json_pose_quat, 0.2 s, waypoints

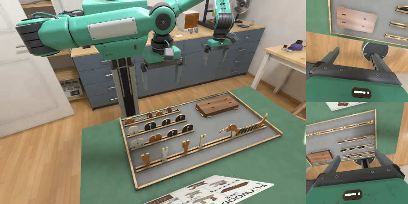R 603 65 388, 0 0 -100, 0 -100 0, 110. L 363 483 297, 0 0 -100, 0 -100 0, 110. Base. Camera 1040 -106 687, -74 23 -64, 32 95 -3
{"right": {"position": [0.603, 0.065, 0.388], "rotation": [0.001, 1.000, 0.000, -0.001], "gripper": 0.110}, "left": {"position": [0.363, 0.483, 0.297], "rotation": [0.001, 1.000, 0.000, -0.001], "gripper": 0.110}, "base": [0.000, 0.000, 0.000]}

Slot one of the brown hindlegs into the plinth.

{"right": {"position": [0.603, 0.065, 0.390], "rotation": [0.000, 1.000, 0.000, -0.001]}, "left": {"position": [0.363, 0.484, 0.297], "rotation": [0.000, 1.000, 0.000, -0.001]}, "base": [0.000, 0.000, 0.001]}
